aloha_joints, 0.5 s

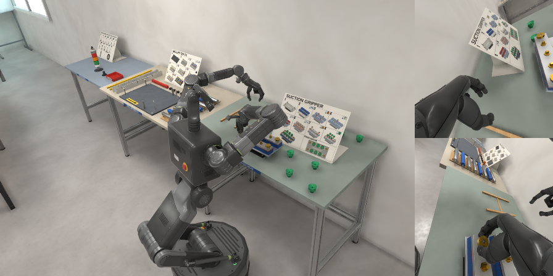R joints 126 11 -113 107 96 -32 30, 393 118 949, 0 0 -100, 37 93 0, 18, tips 12 29 124, 23 60 125, 7 65 125, -10 43 56, -22 41 51. L joints 123 43 -112 67 126 -61 -28, 620 261 1043, 0 -1 -100, -70 71 -1, 47, tips 15 -16 124, 24 -77 125, 6 -77 125, -10 -41 66, -22 -40 59. Torso joints 226. Base. Camera -577 -1288 2066, 39 74 -55, 85 -52 -11
[2.142, 0.755, -1.956, 1.169, 2.196, -1.066, -0.494, 0.48, 0.015, -0.016, 0.124, 0.024, -0.077, 0.125, 0.006, -0.077, 0.125, -0.010, -0.041, 0.066, -0.022, -0.040, 0.059, 2.200, 0.186, -1.980, 1.873, 1.681, -0.566, 0.523, 0.19, 0.012, 0.029, 0.124, 0.023, 0.060, 0.125, 0.007, 0.065, 0.125, -0.010, 0.043, 0.056, -0.022, 0.041, 0.051, 0.226, 0.000, 0.000, 0.000]

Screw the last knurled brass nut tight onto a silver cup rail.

[2.143, 0.756, -1.956, 1.171, 2.196, -1.066, -0.494, 0.49, 0.016, -0.016, 0.124, 0.024, -0.078, 0.125, 0.006, -0.077, 0.125, -0.010, -0.041, 0.066, -0.022, -0.040, 0.060, 2.190, 0.194, -1.972, 1.870, 1.696, -0.570, 0.493, 0.04, 0.023, 0.063, 0.109, 0.022, 0.047, 0.119, 0.006, 0.047, 0.117, -0.011, 0.042, 0.056, -0.021, 0.041, 0.052, 0.226, 0.000, 0.000, 0.000]
